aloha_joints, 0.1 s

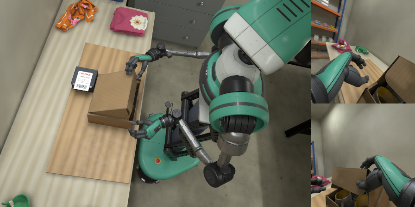R joints -20 14 -1 108 113 -45 -59, 383 -82 234, 25 89 -39, 75 8 66, 43, tips 15 19 124, 24 77 126, 6 77 125, -10 40 66, -21 39 59. L joints -13 31 -53 111 -73 -86 164, 341 163 157, 90 -9 -42, -21 -95 -24, 31, tips 15 -24 125, 24 -71 125, 6 -69 125, -10 -39 64, -21 -38 58. Torso joints 429. Base. Camera 394 569 1242, -12 -45 -88, -98 -11 19
[-0.230, 0.541, -0.933, 1.944, -1.269, -1.503, 2.863, 0.32, 0.015, -0.024, 0.125, 0.024, -0.071, 0.125, 0.006, -0.069, 0.125, -0.010, -0.039, 0.064, -0.021, -0.038, 0.058, -0.348, 0.245, -0.013, 1.877, 1.974, -0.789, -1.028, 0.45, 0.015, 0.019, 0.124, 0.024, 0.077, 0.126, 0.006, 0.077, 0.125, -0.010, 0.040, 0.066, -0.021, 0.039, 0.059, 0.429, 0.000, 0.000, 0.000]

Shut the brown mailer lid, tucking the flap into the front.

[-0.232, 0.550, -0.927, 1.950, -1.264, -1.503, 2.863, 0.32, 0.015, -0.024, 0.125, 0.024, -0.070, 0.125, 0.006, -0.068, 0.125, -0.010, -0.039, 0.065, -0.021, -0.039, 0.058, -0.374, 0.202, -0.003, 1.815, 2.065, -0.820, -1.216, 0.47, 0.010, 0.017, 0.124, 0.024, 0.077, 0.126, 0.007, 0.077, 0.125, -0.010, 0.040, 0.065, -0.021, 0.039, 0.059, 0.430, 0.000, 0.000, 0.000]
